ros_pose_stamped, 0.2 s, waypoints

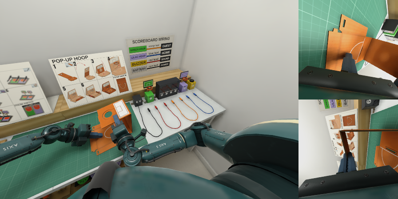R 449 19 156, 99 17 0, 2 -13 -99, 2. L 475 135 17, 13 -71 -70, 13 -69 72, 0. Base. Camera 107 -29 546, 70 -26 -66, -34 -94 0
right_pose: {position: {x: 0.4489, y: 0.0186, z: 0.1560}, orientation: {x: -0.571, y: 0.418, z: -0.490, w: 0.509}}
right_gripper: {position: 0.0020}
left_pose: {position: {x: 0.4751, y: 0.1354, z: 0.0168}, orientation: {x: 0.917, y: 0.084, z: 0.034, w: 0.387}}
left_gripper: {position: 0.0000}
base: {forward: 0.0000, left: 0.0000, turn_left: 0.000}

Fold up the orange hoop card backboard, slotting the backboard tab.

right_pose: {position: {x: 0.4500, y: 0.0262, z: 0.1413}, orientation: {x: -0.617, y: 0.351, z: -0.548, w: 0.443}}
right_gripper: {position: 0.0009}
left_pose: {position: {x: 0.4743, y: 0.1357, z: 0.0120}, orientation: {x: 0.919, y: 0.083, z: 0.031, w: 0.384}}
left_gripper: {position: 0.0007}
base: {forward: -0.0001, left: 0.0002, turn_left: 0.000}
